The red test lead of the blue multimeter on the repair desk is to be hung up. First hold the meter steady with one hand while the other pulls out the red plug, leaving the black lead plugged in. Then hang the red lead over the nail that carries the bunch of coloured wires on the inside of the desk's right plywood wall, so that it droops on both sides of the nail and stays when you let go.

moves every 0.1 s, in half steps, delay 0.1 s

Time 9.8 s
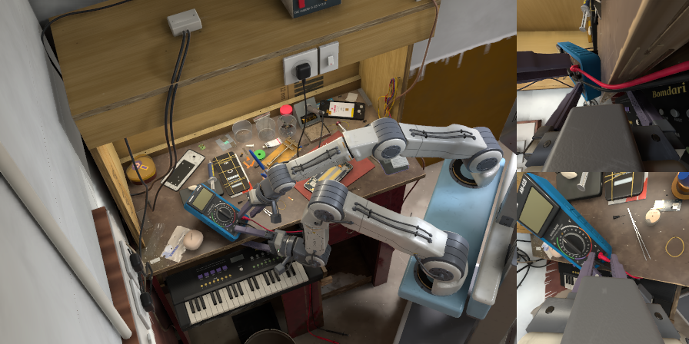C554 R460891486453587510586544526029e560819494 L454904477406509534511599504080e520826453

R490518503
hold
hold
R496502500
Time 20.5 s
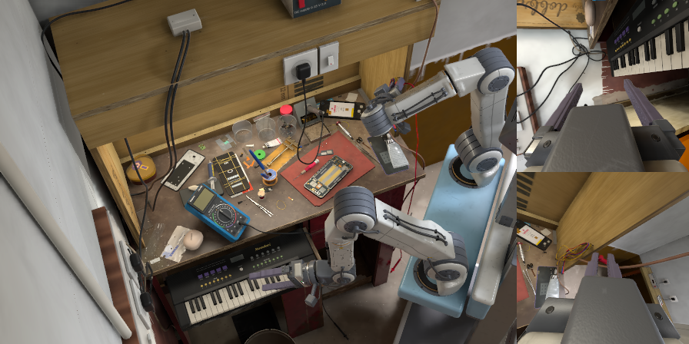C554 R576819546536537586575434496016e622774507 L468892431405532503532595506080e533799428

hold
hold
hold
R500498514
R498498532502502498500
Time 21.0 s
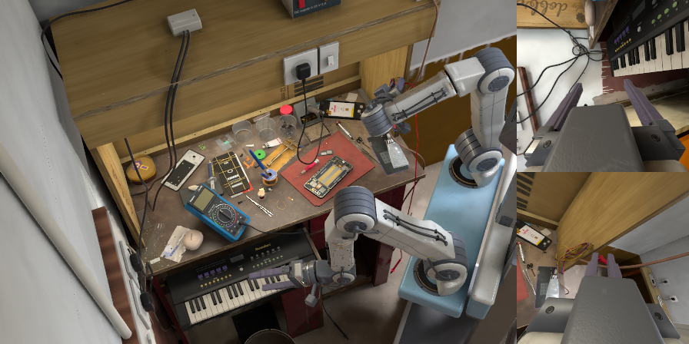C554 R576819546536537586575434496016e622774508 L468892431405532503532595506080e533799428

R497498554503502494500
R496498566505504493500
R497496574505502491500
R497496574507502491500
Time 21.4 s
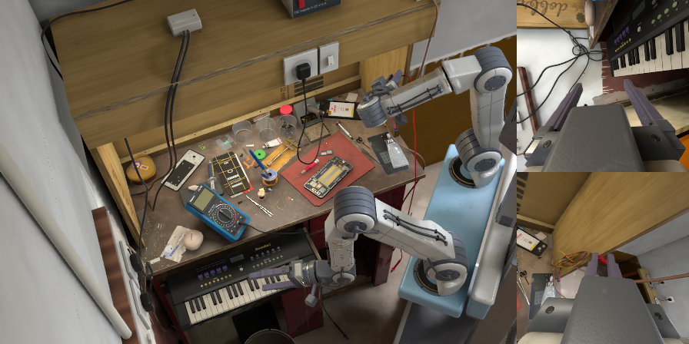C554 R576818557539534585573432493016e620774509 L468892431405532503532595506080e533799428

R495498572505500491500
R494500568505500489500
R492506566503500488500
R488510565502498486500
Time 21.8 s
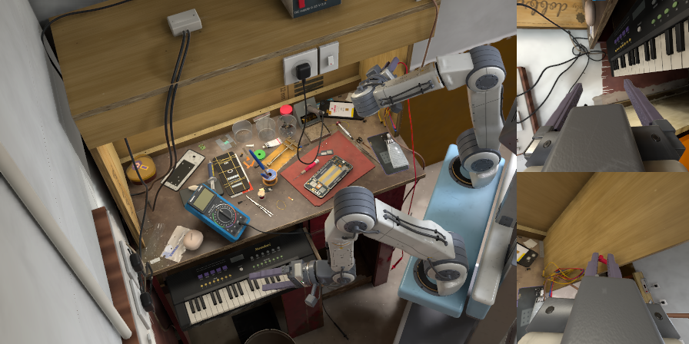C554 R575819569542529586568427491016e617775511 L468892431405532503532595506080e533799428

R484516563500498482500
R481522558496496479500
R479534552495496477500
R480542546493494475500
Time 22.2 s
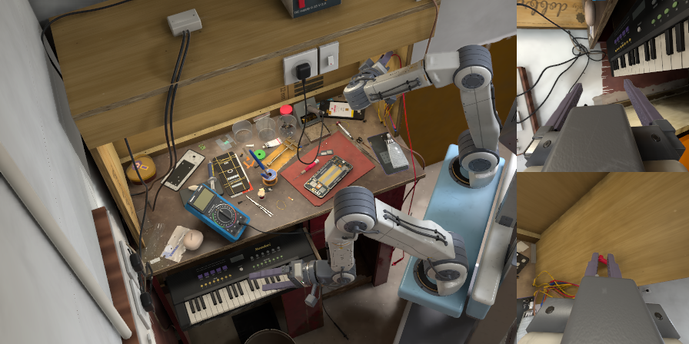C554 R572822580544525586559420493016e610776514 L468892431405532503532595506080e533799428

R481556538493494473500
R482564530492494471500
R483572520490494470500
R486574516490496470500
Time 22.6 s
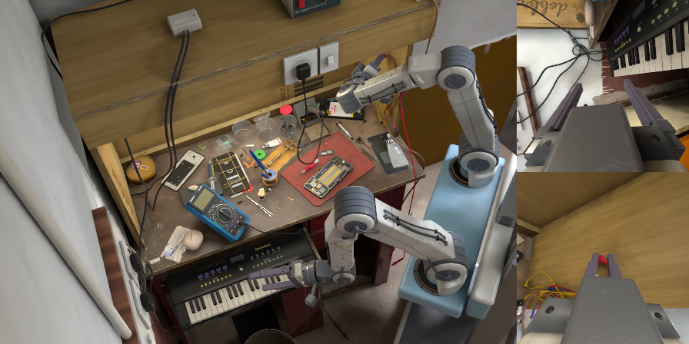C554 R569833585545522587545411499016e601780517 L468892431405532503532595506080e533799428

R486578512487494472500
R485582508487494472500
R483584504487494472500
R484586500487494474500
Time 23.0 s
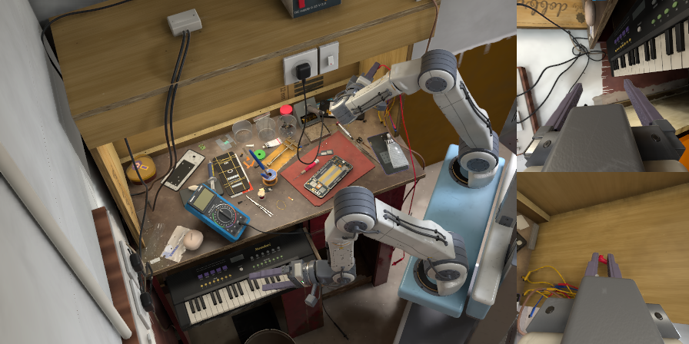C554 R566849587546520586527404508016e591785520 L468892431405532503532595506080e533799428

R484588498487494476500
R486590496487494478500
R488590499486494482500
R488590499488494486500
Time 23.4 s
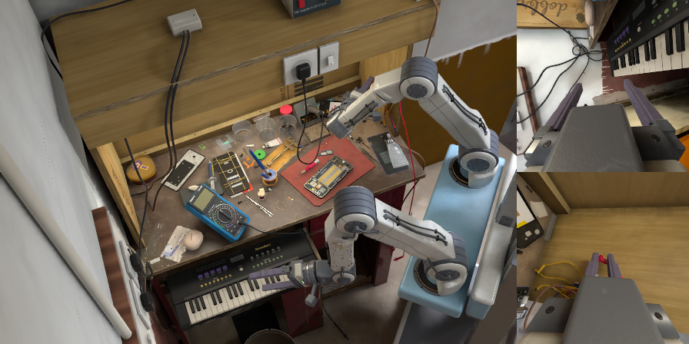C554 R564862587546520586515402515016e580792521 L468892431405532503532595506080e533799428

R490590499487494488500
R490592499489494491500
R492592499489494491500
R492588499491496493500
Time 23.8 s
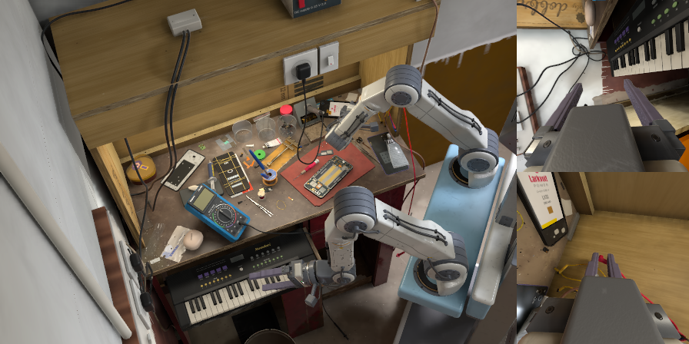C554 R562878587545523586508403522016e572801523 L468892431405532503532595506080e533799428

R494574499491496493500
R494556499
R496532500
R498514500
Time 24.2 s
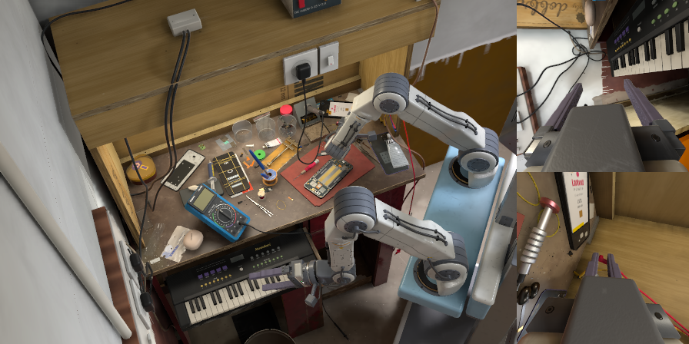C554 R561889586544525586504404526016e566808524 L468892431405532503532595506080e533799428

R500504500498500500500
hold
hold
R500498500500500500520
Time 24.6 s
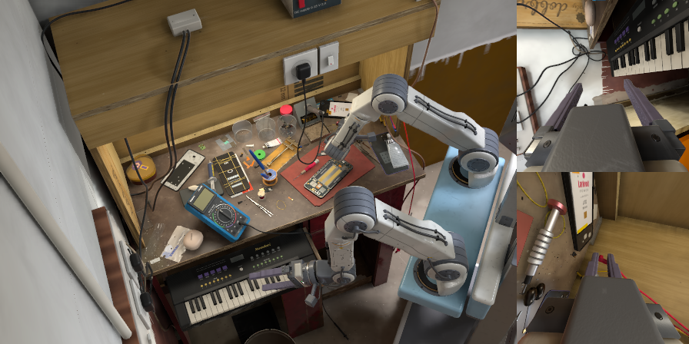C554 R561889586544526586504404527016e566808524 L468892431405532503532595506080e533799428

hold
hold
R500500500
hold
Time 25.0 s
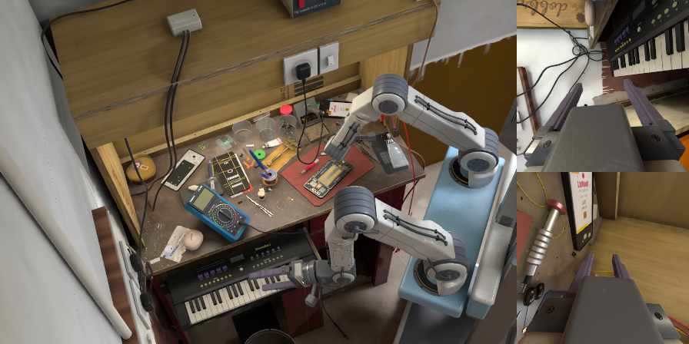C554 R561889586544526586504404527036e566808524 L468892431405532503532595506080e533799428

R497496494
R490490483
R480482467
R473474454500500500508
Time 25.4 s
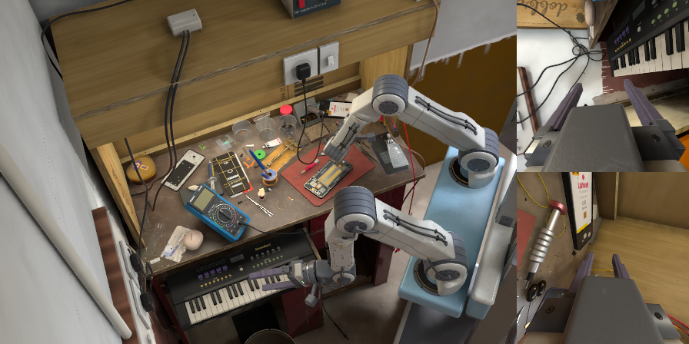C554 R560888584544526586504404527036e566807522 L468892431405532503532595506080e533799428

R471464442500500502500
R476456435498502504511
R481446427495502507500
R487440422495504507511
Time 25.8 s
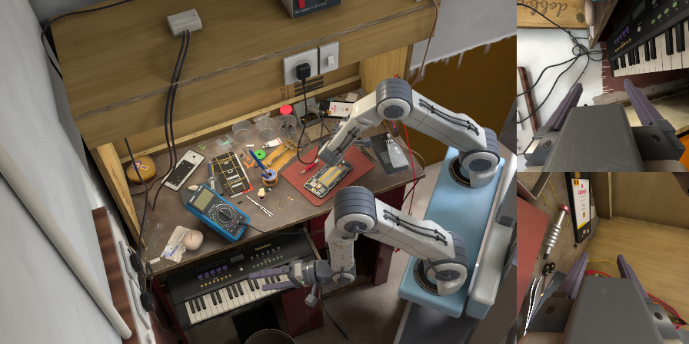C554 R555881573544528586506404528055e569803515 L468892431405532503532595506080e533799428

R492434418495504509500
R494434417495504509510
R494434419495504511500
R494436421495504509504
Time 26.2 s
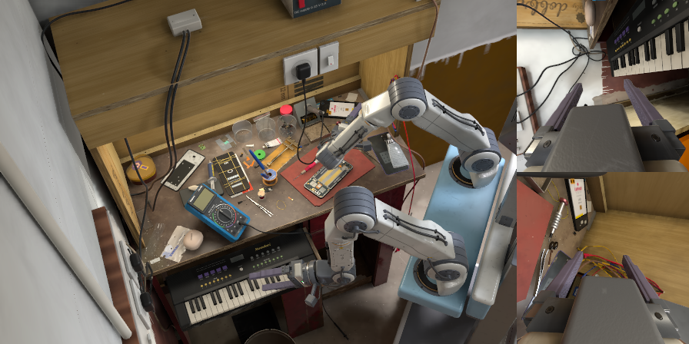C554 R553869559544533584513406530076e576795508 L468892431405532503532595506080e533799428

R496446435495504509500
R498458449
R498474469498502504500
hold
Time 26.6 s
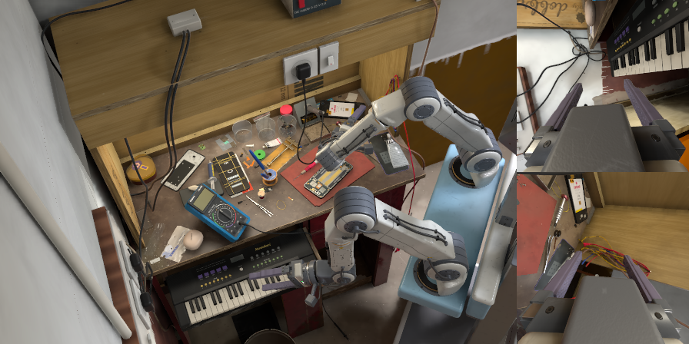C554 R552861549543537582518407533080e581791504 L468892431405532503532595506080e533799428

hold
hold
R500500500
hold
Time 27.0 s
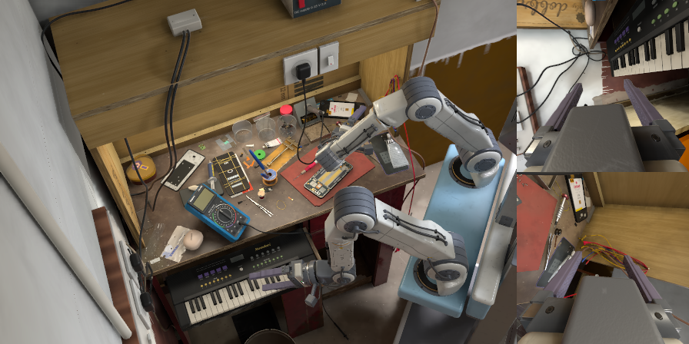C554 R552861548544537582518407533080e581791504 L468892431405532503532595506080e533799428

hold
hold
hold
hold
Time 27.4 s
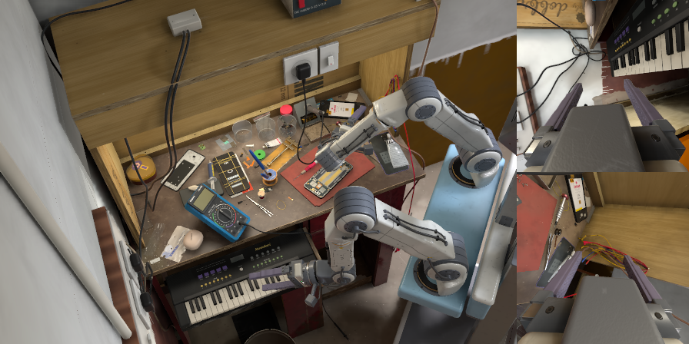C554 R552861548544537582518407533080e581791503 L468892431405532503532595506080e533799428

hold
hold
hold
hold
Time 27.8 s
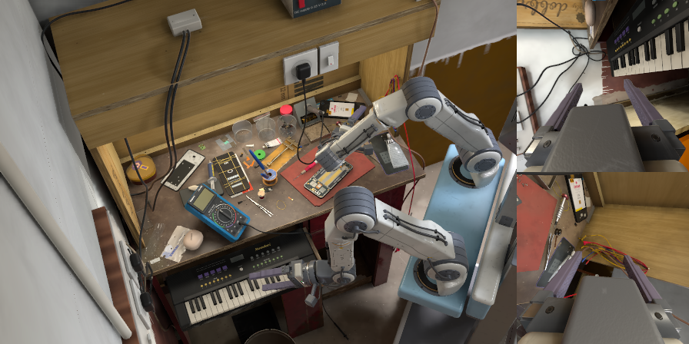C554 R552861548544537582518407533080e581791503 L468892431405532503532595506080e533799428

done
